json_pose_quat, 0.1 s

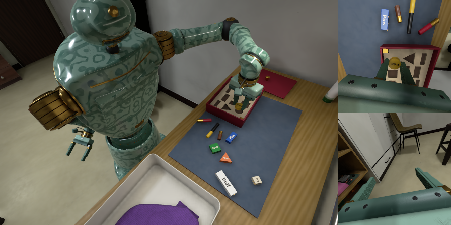R -132 -323 497, 36 -89 -28, -93 -36 -4, 110. L 511 295 835, 0 0 -100, -99 15 0, 31. Base. Camera 657 -242 1367, -50 45 -74, 74 67 -9
{"right": {"position": [-0.132, -0.323, 0.497], "rotation": [0.325, 0.654, -0.462, 0.503], "gripper": 0.110}, "left": {"position": [0.511, 0.295, 0.835], "rotation": [0.000, -0.650, 0.760, -0.002], "gripper": 0.031}, "base": [0.000, 0.000, 0.000]}

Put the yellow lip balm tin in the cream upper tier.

{"left": {"position": [0.511, 0.308, 0.828], "rotation": [0.001, -0.702, 0.712, -0.001], "gripper": 0.025}}
